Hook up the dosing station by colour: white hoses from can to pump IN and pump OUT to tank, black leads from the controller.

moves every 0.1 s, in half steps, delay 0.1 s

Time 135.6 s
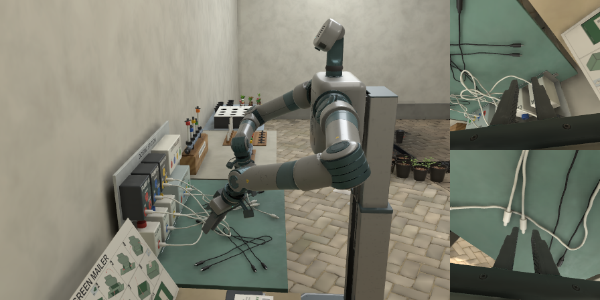C518 R527711718520597513448500585025e538632790 L481676572457582538434500425025e572592495

R504520498493484511500
R504524498491482513500
R504528498491482513500
R504528496491484511500
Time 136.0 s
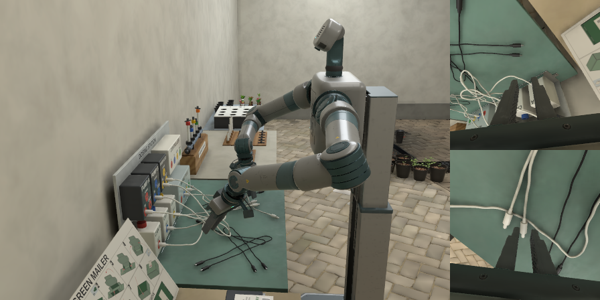C518 R527714718514599510440500580021e540633791 L481676572457582538434500425025e572592495

R504530498495488507500
R502530500
R502526500
R502520500
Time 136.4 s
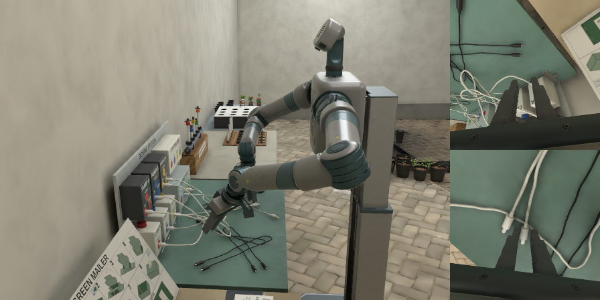C518 R527719717509599508435500576021e543635792 L481676572457582538434500425025e572592495

hold
hold
R502502502498500500479
hold
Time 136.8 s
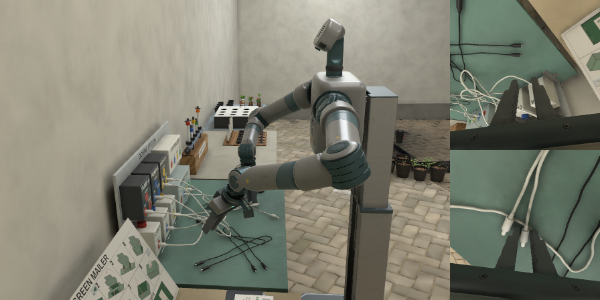C518 R527721717509599508435500576019e543636791 L481676572457582538434500425025e572592495

R502502502
hold
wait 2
R500470500500506500500
R496438500500514500500
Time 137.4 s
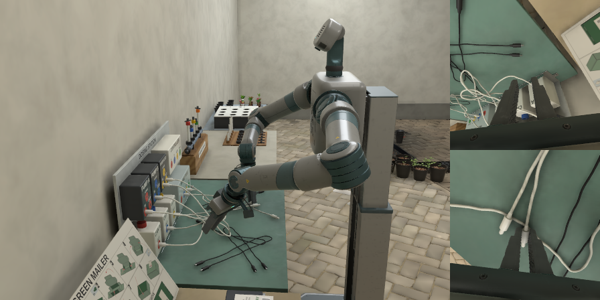C518 R527721717509599508435500576013e543636792 L481676572457582538434500425025e572592495

R479412496500538500500
R467408493502562500500
R457420489502582498500
R452434487500590498500
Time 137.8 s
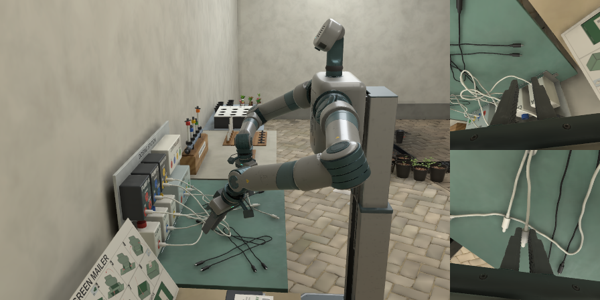C518 R524708716511599506455500589013e541632793 L481676572457582538434500425025e572592495

R448442487500594500500
R448446487500594500500
R448448487500594500500
R448450487500594500500
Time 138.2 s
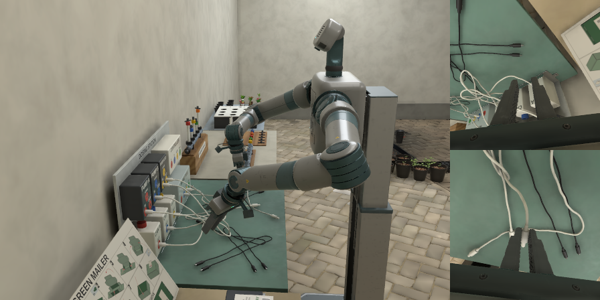C518 R515698714513599499508500600013e539630793 L481676572457582538434500425025e572592495

R448452487500594500500
R446456488500594500500
R446460488500594498500
R446462488500594500500
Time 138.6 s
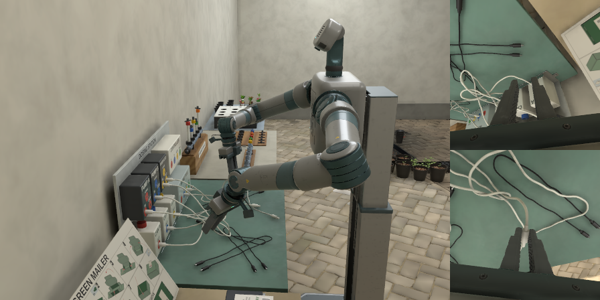C518 R506690711511599492559500581013e538628792 L481676572457582538434500425025e572592495

R446466488498594500500
R444472488498594500500
R445478490498594500500
R445482490500594500500
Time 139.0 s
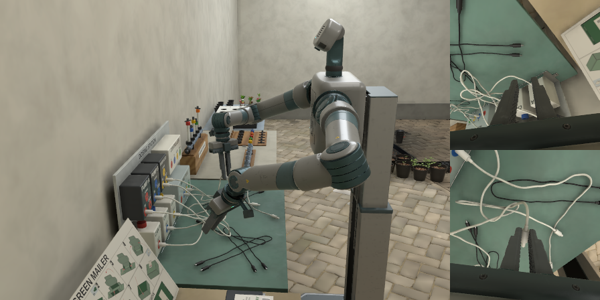C518 R496685709506599487592500539013e536629790 L481676572457582538434500425025e572592495

R445486490500594502500
R445490490500594502500
R445496492498594502500
R445500492498594502500
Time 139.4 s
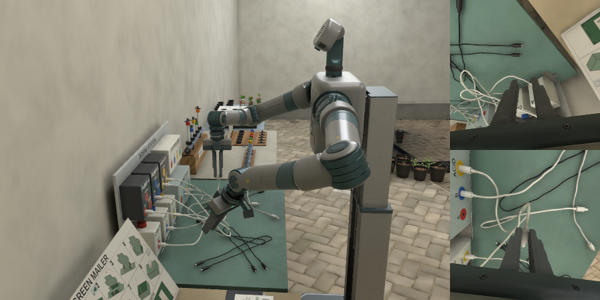C518 R486683707498599486599500485013e534630787 L481676572457582538434500425025e572592495

R445504492498594502500
R445508494500596502500
R445510494500596500500
R445512494500594502500
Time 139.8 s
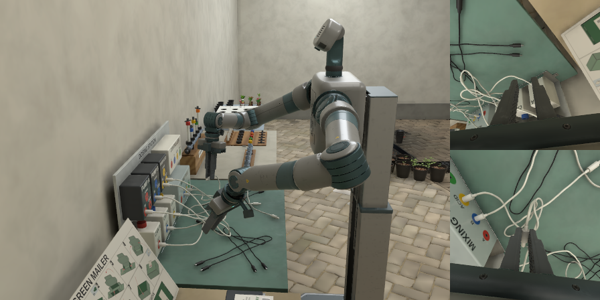C518 R477684706490599488576500435013e532634782 L481676572457582538434500425025e572592495

R445512494500594502500
R447514494500594504500
R445516496500594504500
R447526496500590502500
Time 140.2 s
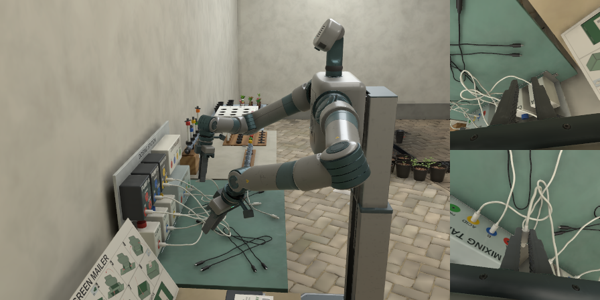C518 R467686704485599495531500405013e529638774 L481676572457582538434500425025e572592495

R451552497500574502500e486528447
R458578501500552502500
R466590504500530502500
R470584505
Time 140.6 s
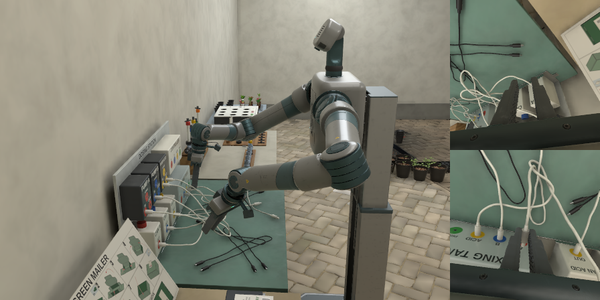C518 R459696704484599502491501400013e526643765 L481676572457582538434500425025e572592495

R474572505
R478562504
R488542503
R494520503
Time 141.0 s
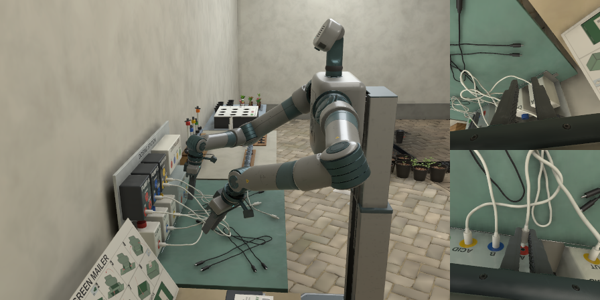C518 R454708704484599502488500401013e527648761 L481676572457582538434500425025e572592495

hold
hold
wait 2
R492498501
R482496500
